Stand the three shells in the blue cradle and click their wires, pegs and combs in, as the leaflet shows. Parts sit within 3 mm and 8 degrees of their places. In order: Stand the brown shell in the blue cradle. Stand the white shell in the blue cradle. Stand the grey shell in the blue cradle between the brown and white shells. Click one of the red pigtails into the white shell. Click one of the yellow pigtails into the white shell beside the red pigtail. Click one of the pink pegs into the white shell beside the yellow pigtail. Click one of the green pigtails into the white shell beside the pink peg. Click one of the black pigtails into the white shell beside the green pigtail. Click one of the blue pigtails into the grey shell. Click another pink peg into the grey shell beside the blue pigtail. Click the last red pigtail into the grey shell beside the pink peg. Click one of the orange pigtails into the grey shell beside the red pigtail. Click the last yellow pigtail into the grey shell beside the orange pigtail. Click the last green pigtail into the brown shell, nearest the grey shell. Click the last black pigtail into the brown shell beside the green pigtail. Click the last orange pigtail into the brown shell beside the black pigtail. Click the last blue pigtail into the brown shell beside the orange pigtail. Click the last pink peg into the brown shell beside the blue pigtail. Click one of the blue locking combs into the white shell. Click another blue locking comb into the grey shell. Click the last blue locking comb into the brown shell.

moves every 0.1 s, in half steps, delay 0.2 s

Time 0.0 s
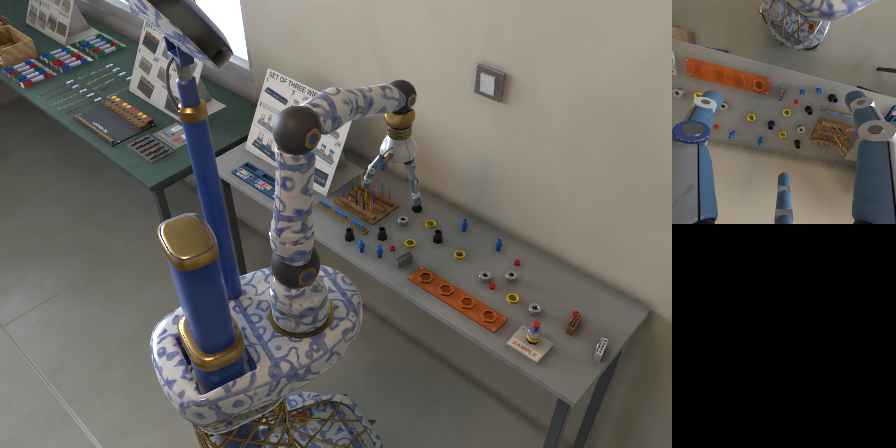C541 R527748576500600501451499587142t500418647i571541647m429541647e472669518

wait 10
B503496505
B509486517
B518474533
B526464546
B532458554
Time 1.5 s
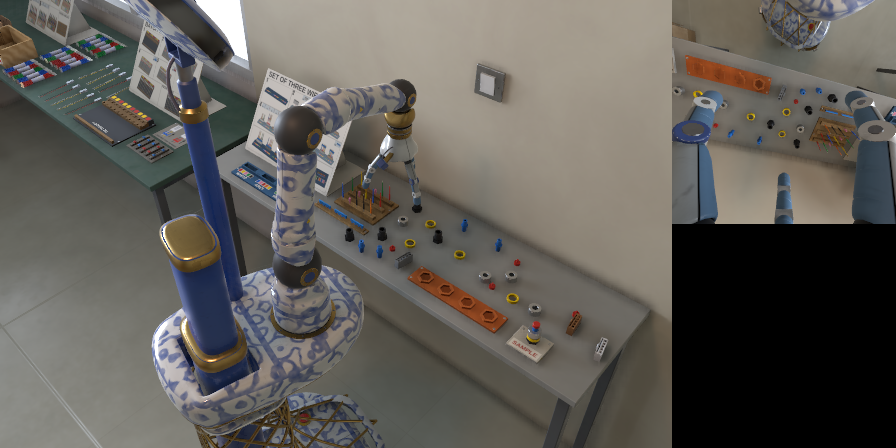C541 R529748576500600501448500585142t500418647i571541647m429541647e478669516

B534455558
B531458554
B526465546
B518475533
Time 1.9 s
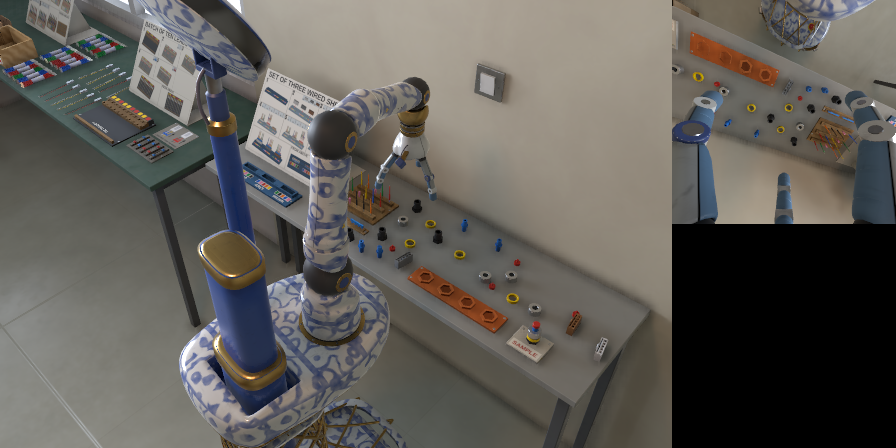C541 R537748579500600501435499576142t500418647i571541647m429541647e497669511

B509487517
hold
hold
hold
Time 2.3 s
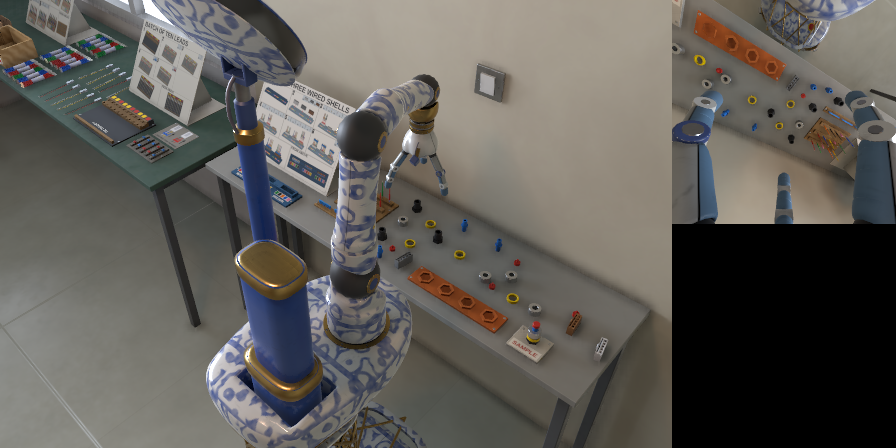C541 R541748581500600501429499570142t500418647i571541647m429541647e504669510

hold
hold
R512506493500512500500t500502500i499499500m501499500
R528512481500526500500t500507500i494497500m506497500
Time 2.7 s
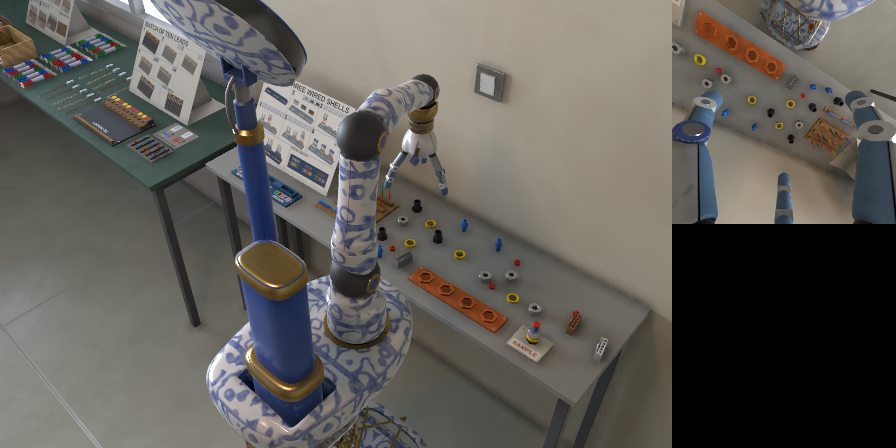C541 R541748581500600501429499570142t500418647i571541647m429541647e504669510

R548522467500542500500t500512500i490494500m510494500
R562530459500556500500t500511500i490495500m510495500
R573534453500566500500t500509500i491495500m509495500
R577536449499570498500t500506500i491495500m509495500
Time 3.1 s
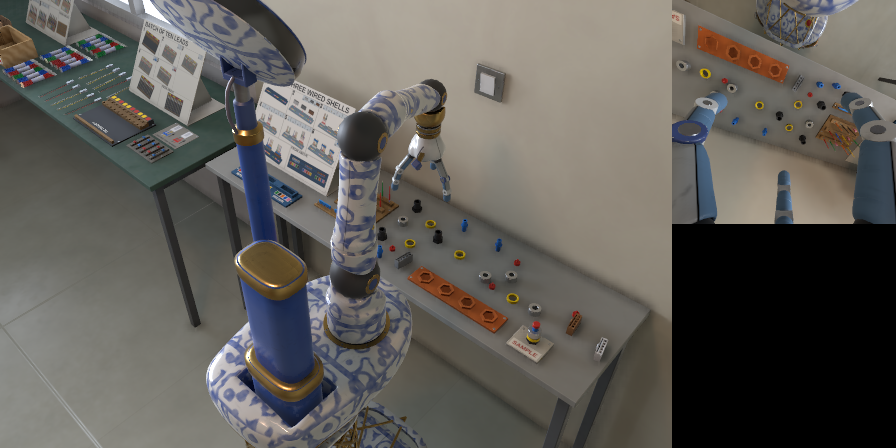C541 R548751576500600501448499585129t500427647i563536647m437536647e505669510

R577536449499570498500t500505500i491494500m509494500
R579536448500572500500t500505500i491494500m509494500
R579536448500572500500t500506500i491495500m509495500
R577536449499570498500t500507500i491495500m509495500
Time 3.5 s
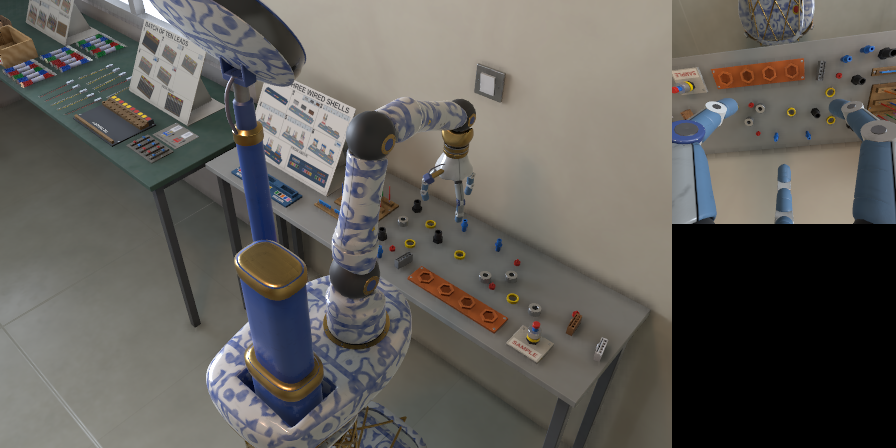C541 R565759566499600501498499600108t500436647i552530647m448530647e511670512

R577536449499570498500t500508500i490495500m510495500
R579538448499570498500t500508500i490494500m510494500
R579538448499570498500t500508500i490494500m510494500
R579536448499572498500t500508500i490494500m510494500
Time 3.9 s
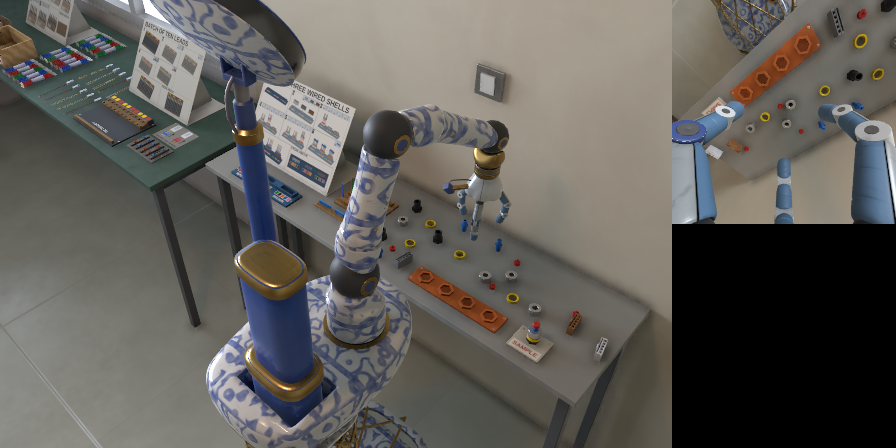C541 R582767554499600501549500587086t500444647i542524647m458524647e521672516

R577536449499570498500t500509500i490494500m510494500
R577536449499570498500t500511500i495497500m505497500
R578536451500570497500t500512499i496498499m504498499
R579538448499572496500
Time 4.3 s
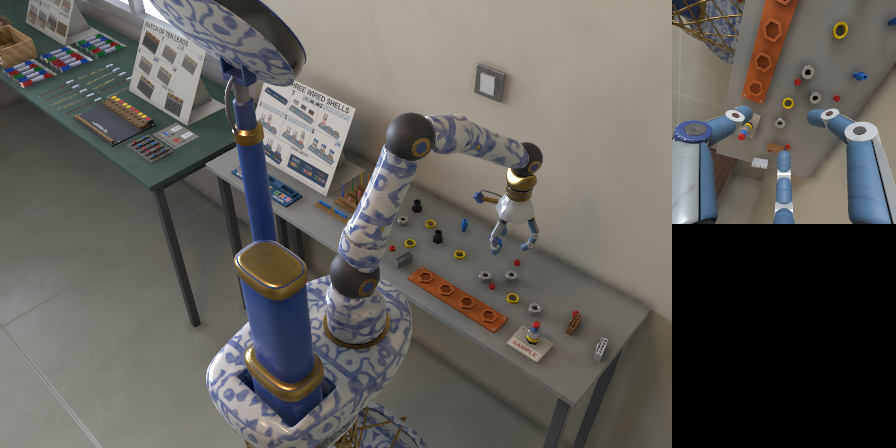C541 R599775543498600500587501550061t500455647i530517647m470517647e533678520

R579538448498572497500t500508498i488493496m512493496
R577536449499570498500t500501500i499499500m501499500
R578536451500570497500t500502500i497498500m503498500
R577538449500572497500t500512497i489494496m511494496
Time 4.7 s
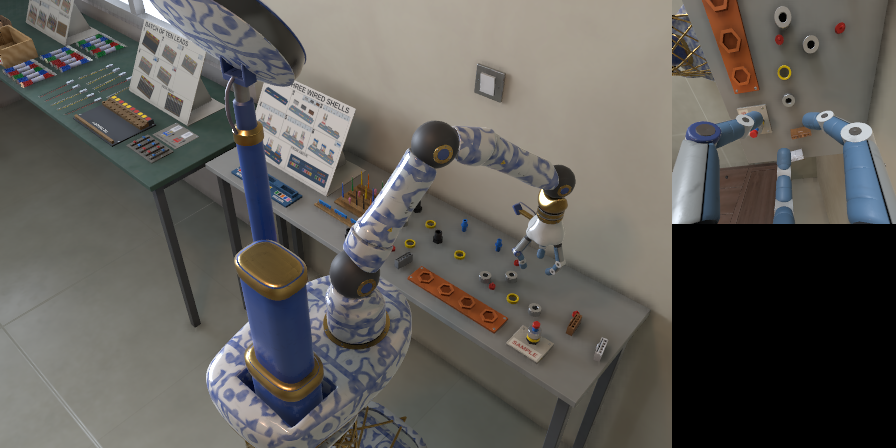C541 R616783532499600500600501498044t500466646i524514645m476514645e546686522

R568542457500568497500t500502501i503502501m497502501
R555546467500560497500
R538556478499536498500t500495502
R523560487499512498500
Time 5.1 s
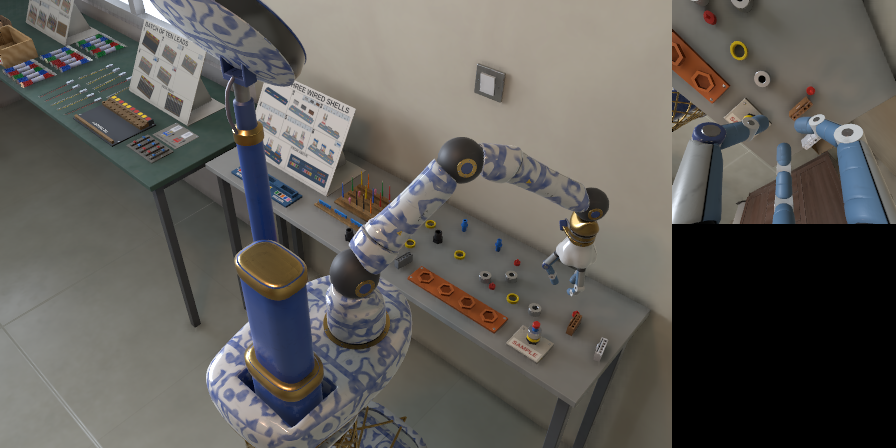C541 R632792522499600500586501448035t500472645i521512645m479512645e559698523

R511554494
R502540499
R498520501
R498506501502500499500
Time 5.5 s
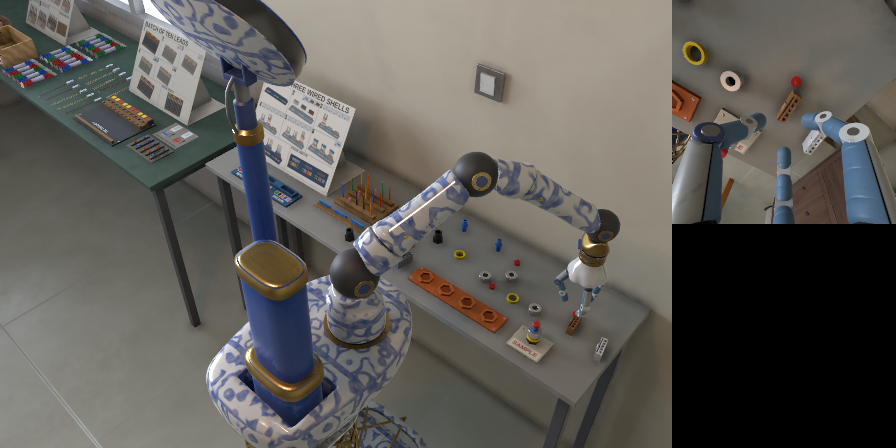C541 R636804519499600499579500439047t500468647i527516647m473516647e565705523

hold
hold
hold
hold
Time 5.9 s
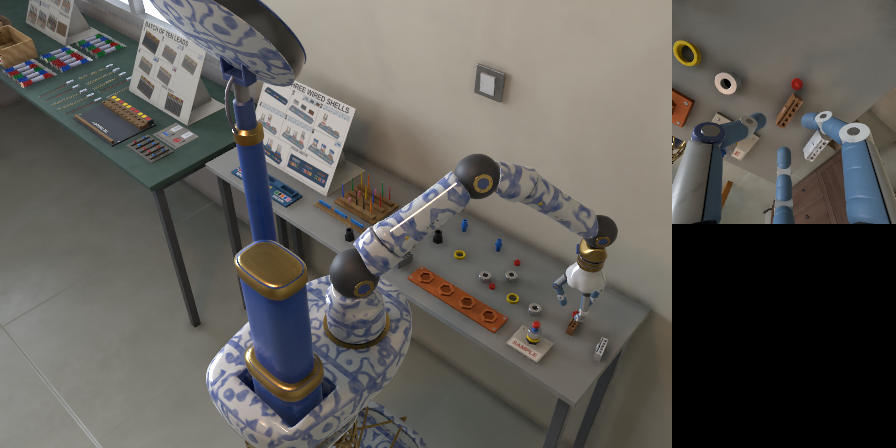C541 R636806519500600500579500439047t500468647i527516647m473516647e565705523

R508516497500502500500
R512534493
R514546492500504500500
R509550493500504500500
R505546496
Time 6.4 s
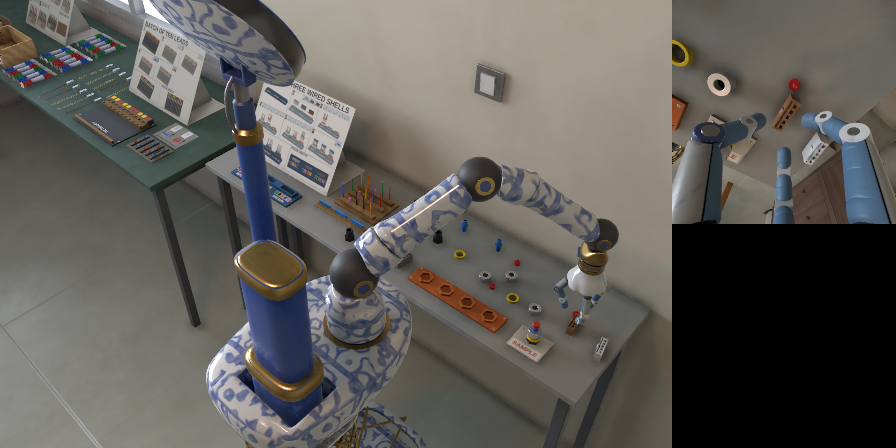C541 R638811518500600500579500438047t500468647i527516647m473516647e568709523

R502538499
R500520500
hold
hold
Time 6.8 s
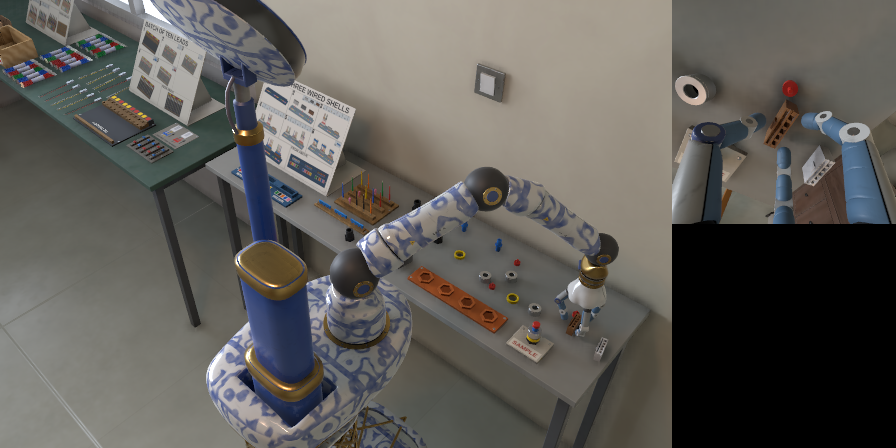C541 R639819518499600500578500437047t500468647i527516647m473516647e570714523

Rt500503500i498499500m502499500
Rt500508500i493496500m507496500
Rt500512500i490494500m510494500
Rt500512500i490494500m510494500
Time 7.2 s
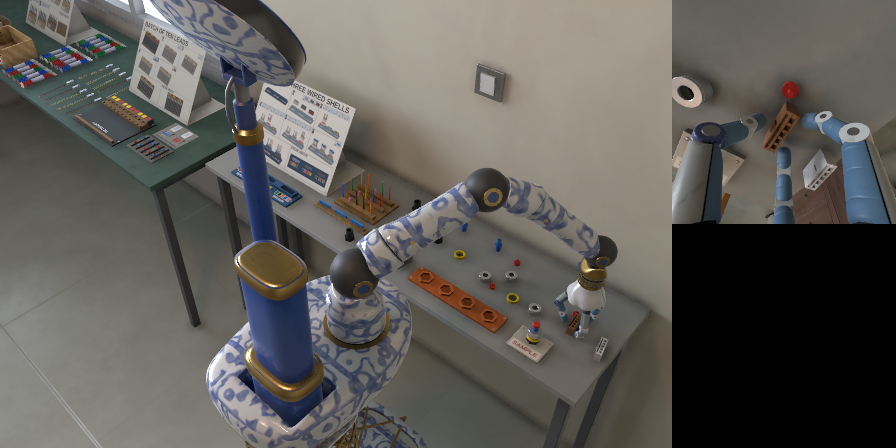C541 R639820518500600500578500437043t500471647i525515647m475515647e571714523

Rt500506500i495497500m505497500
Rt500504498i495497497m505497497
Rt500507496i491494495m509494495
Rt500510495i488492493m512492493
